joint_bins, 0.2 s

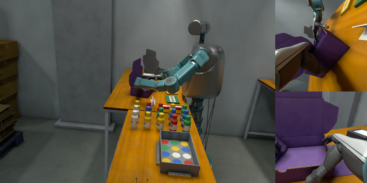R joints 39 32 -77 118 -15 -74 128, 452 -38 54, 40 56 -73, 87 -49 9, 96, tips 16 -28 114, 24 116 118, 3 122 116. L joints 45 42 -53 79 112 -51 -94, 510 159 37, 32 -33 -89, 7 94 -33, 30, tips 15 -25 123, 20 -69 125, 4 -71 125. Torso joints 378. Base. Camera 132 1799 658, 21 -91 -34, -97 -25 6

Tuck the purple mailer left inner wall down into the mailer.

128 128 128 128 128 128 128 255 128 128 128 128 128 128 128 128 128 133 125 123 124 121 124 133 30 128 125 127 128 130 127 128 130 127 128 128 128 128
